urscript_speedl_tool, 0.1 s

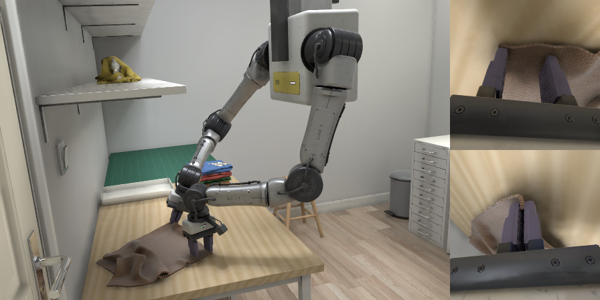R -223 541 1284, -41 91 -9, 88 42 20, 4. L -110 555 1075, 0 100 0, -81 0 -58, 42. Base. Camera 576, -1 22 98, 100 6 0

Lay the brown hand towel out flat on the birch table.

speedl(in_tool([0.000, 0.000, 0.000, 0.00, 0.00, 0.00]), a=5) # right
rq_move(252) # right
speedl(in_tool([0.002, -0.001, 0.017, 0.00, 0.00, 0.00]), a=5) # left
rq_move(142) # left
set_base([0.000, 0.000, 0.00])
